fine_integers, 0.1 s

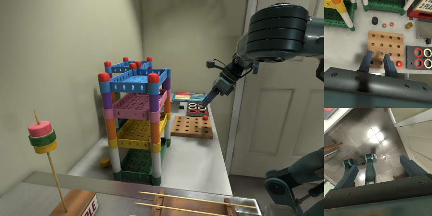R 347 -288 233, 0 0 -100, 0 -100 0, 110. L 507 97 148, 56 10 -82, 18 -98 0, 31. Base. Camera 348 751 379, 45 -82 -36, -88 -48 -2
34720,-28815,23346,31405,-3,1,11000,50725,9729,14838,-29332,-2592,-9201,3129,0,0,0

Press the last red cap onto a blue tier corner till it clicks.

34716,-28812,23333,31414,-2,-1,11000,51110,4650,11667,-29372,-2573,-9249,3129,-12,7,1
